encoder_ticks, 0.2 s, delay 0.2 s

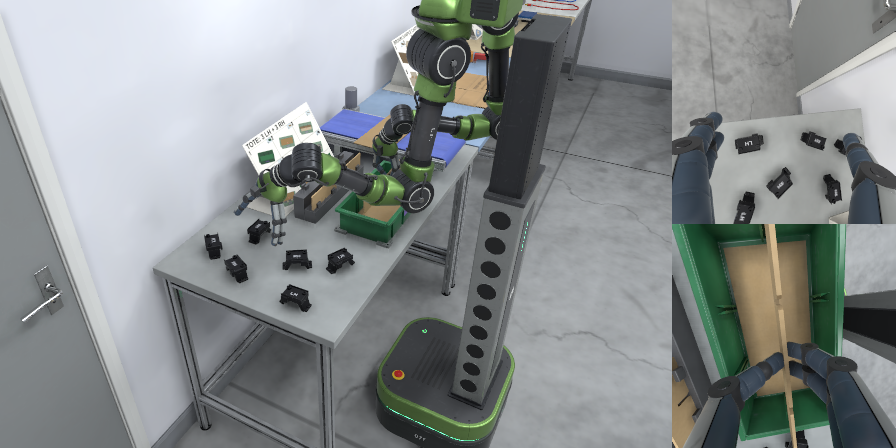R joints -41 -18 122 -24 -78 -140, 328 -61 1015, -10 -4 -99, -100 1 10, 0, tips 0 -6 144, 12 8 146, -12 8 146. L joints 54 2 123 35 -80 118, 409 572 1169, 24 34 -91, 97 -17 19, 126, tips 0 75 145, 12 -74 147, -12 -74 147. Torso joints 828. Base. Camera -379 1515 2032, 41 -70 -58, -87 -50 -1
1586,1841,3432,1774,1158,455,0,0,-6,144,12,8,146,-12,8,146,2666,2067,3445,2449,1133,3386,126,0,75,145,12,-74,147,-12,-74,147,828,0,0,2048

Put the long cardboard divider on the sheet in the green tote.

1586,1838,3401,1774,1192,473,0,0,18,130,12,-14,135,-12,-12,135,2666,2067,3445,2449,1133,3386,126,0,75,145,12,-74,147,-12,-74,147,828,0,0,2048
